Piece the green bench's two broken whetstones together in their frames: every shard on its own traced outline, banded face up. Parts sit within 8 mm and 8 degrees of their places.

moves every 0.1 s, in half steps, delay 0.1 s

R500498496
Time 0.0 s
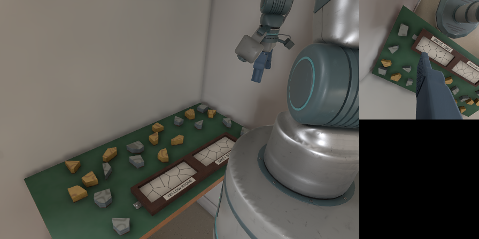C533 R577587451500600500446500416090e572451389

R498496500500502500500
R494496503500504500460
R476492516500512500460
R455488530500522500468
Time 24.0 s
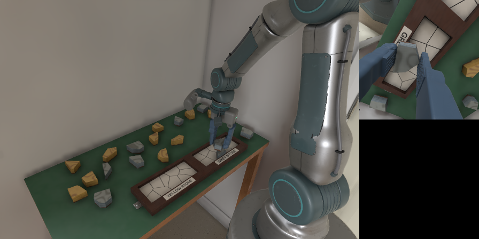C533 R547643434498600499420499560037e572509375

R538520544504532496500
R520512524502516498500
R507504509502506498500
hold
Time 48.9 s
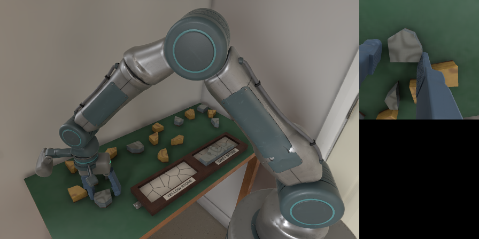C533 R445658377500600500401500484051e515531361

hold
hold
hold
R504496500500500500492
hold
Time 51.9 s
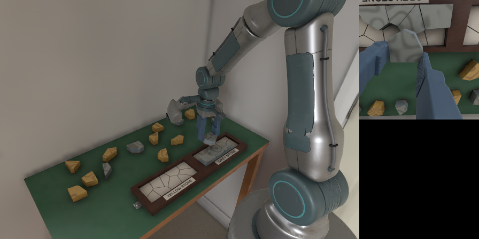C533 R536645440499600500409499459050e565512380

R527512517
R509504507
R502500500
hold
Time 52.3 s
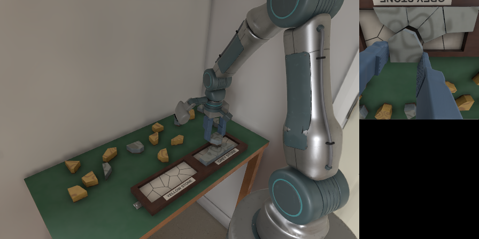C533 R539647443499600501409500458050e566513383

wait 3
R500496496
R498496496
hold
hold
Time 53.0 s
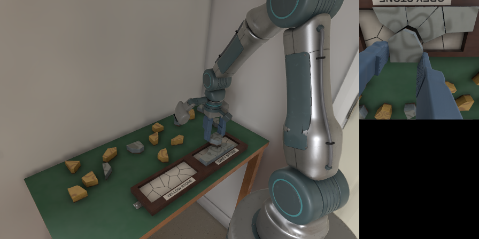C533 R539647442499600501409500458050e566513383

hold
R500508496
R500516496
R503518494
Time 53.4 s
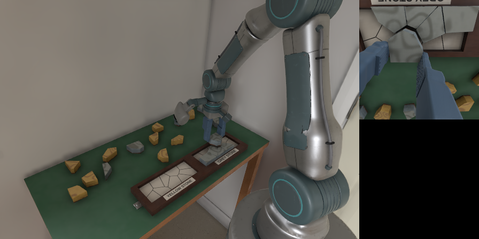C533 R539649442500600501409500458050e565513384

R503514494
R503512492
R502512496
R502512498
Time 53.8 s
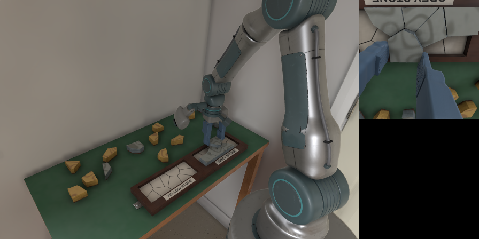C533 R539652441499600501409500458050e564514386

R502512498
R500508498
R500504498
hold
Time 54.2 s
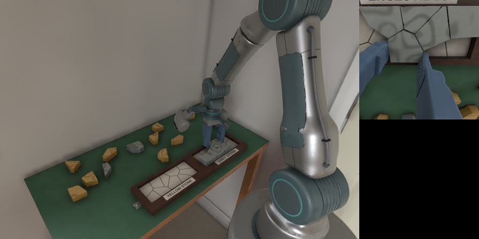C533 R539655442500600501409500458050e563515388

R502498498500500500500
hold
hold
R500500498500500500510
R500500498500500500506
